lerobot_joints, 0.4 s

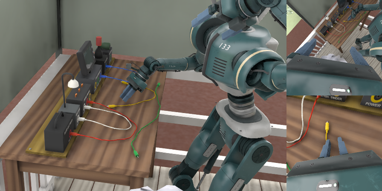R joints -23 39 7 126 -146 60 9, 396 -325 852, 64 12 -76, 16 -99 -1, 24. L joints 21 115 27 98 -26 88 -58, 307 297 1401, 38 -63 -67, -91 -13 -39, 110. Torso joints 428. Base. Camera 812 1298 1747, -27 -85 -46, -96 26 7
{"right_j1.pos": -22.8, "right_j2.pos": 38.5, "right_j3.pos": 7.3, "right_j4.pos": 126.2, "right_j5.pos": -146.1, "right_j6.pos": 59.8, "right_j7.pos": 8.7, "right_grip.pos": 22, "left_j1.pos": 20.6, "left_j2.pos": 115.2, "left_j3.pos": 26.9, "left_j4.pos": 97.8, "left_j5.pos": -25.5, "left_j6.pos": 87.8, "left_j7.pos": -58.0, "left_grip.pos": 100, "t1.pos": 428.2, "forward.pos": 0.0, "left.pos": 0.0, "turn_left.pos": 0.0}

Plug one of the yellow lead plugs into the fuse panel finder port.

{"right_j1.pos": -20.6, "right_j2.pos": 42.1, "right_j3.pos": 8.5, "right_j4.pos": 130.3, "right_j5.pos": -144.8, "right_j6.pos": 65.2, "right_j7.pos": 14.3, "right_grip.pos": 22, "left_j1.pos": 20.7, "left_j2.pos": 115.0, "left_j3.pos": 26.8, "left_j4.pos": 98.0, "left_j5.pos": -25.7, "left_j6.pos": 87.7, "left_j7.pos": -58.0, "left_grip.pos": 100, "t1.pos": 429.1, "forward.pos": 0.2, "left.pos": 0.0, "turn_left.pos": 0.0}
